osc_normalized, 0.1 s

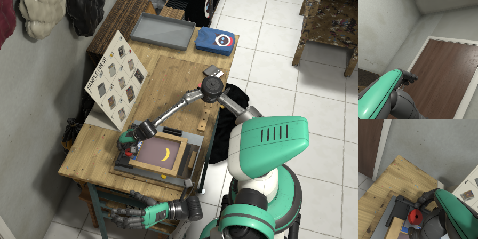R 605 -88 89, -6 1 -100, 99 -16 -6, 44, tips 15 17 124, 23 76 126, 6 77 126, -10 41 62, -22 40 57. L 450 326 457, 99 -13 -9, -15 -89 -44, 96, tips 15 12 123, 21 -106 124, 4 -106 125, -13 -107 122, -28 -104 102. Base. Camera 166 878 1640, 14 -61 -78, -96 -26 4

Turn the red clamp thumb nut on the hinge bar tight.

[-0.001, 0.003, -0.006, 0.020, -0.002, 0.286, 0.11, 0.000, 0.000, 0.000, 0.000, 0.000, 0.000, 0.000, 0.000, 0.000, 0.000, 0.000, 0.000, 0.000, 0.000, 0.000, 0.000, 0.000, 0.000, 0.000, 0.000, 0.000, -1.00, 0.000, 0.000, 0.000, 0.000, 0.000, 0.000, 0.000, 0.000, 0.000, 0.000, 0.000, 0.000, 0.000, 0.000, 0.000, 0.000, 0.000, 0.000]
